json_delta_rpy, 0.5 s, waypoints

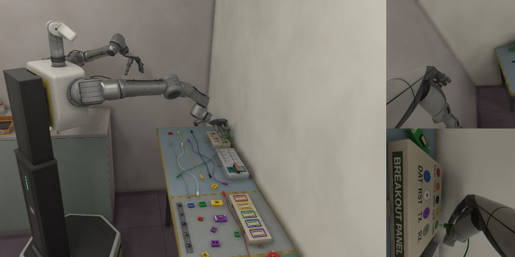R 813 -448 70, -10 -79 -60, 99 -16 5, 0, tips 18 40 122, 20 61 123, 7 49 67, -11 47 60. L 636 224 335, 0 0 -100, -100 0 0, 104, tips 9 10 133, 25 -112 135, 7 -113 135, -11 -113 131. Base. Camera -545 -1464 901, 65 63 -42, 71 -70 5

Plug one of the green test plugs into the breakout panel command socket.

{"right": {"position": {"x": -0.2, "y": -2.4, "z": -8.6}, "thumb": {"thumb_x": 1.1, "thumb_y": 9.4, "thumb_z": -3.4}, "index": {"index_x": 1.3, "index_y": -9.3, "index_z": -4.4}, "middle": {"middle_x": 0.0, "middle_y": 0.0, "middle_z": 0.1}, "ring": {"ring_x": 0.0, "ring_y": 0.1, "ring_z": 0.0}}, "left": {"position": {"x": -0.2, "y": 0.0, "z": 0.1}}, "base": {"forward": 0.0, "left": -0.1, "turn_left": 0.0}}
